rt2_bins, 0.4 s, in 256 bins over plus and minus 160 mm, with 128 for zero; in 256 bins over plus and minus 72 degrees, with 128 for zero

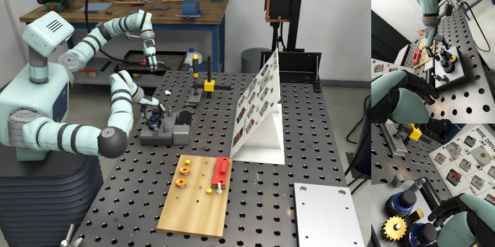R 484 -8 95, 0 0 -100, 97 25 0, 40, tips 12 13 104, 18 66 105, 4 65 105. L 467 248 193, 0 0 -100, -36 93 0, 35, tips 13 -16 104, 18 -63 105, 3 -63 105. Camera 640 -1134 814, -2 83 -55, 100 -1 -5

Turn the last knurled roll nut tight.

0 140 140 130 128 128 128 159 128 128 128 128 128 128 128 128 128 128 128 128 128 128 128 145 128 128 128 128 128 128 128 128 128
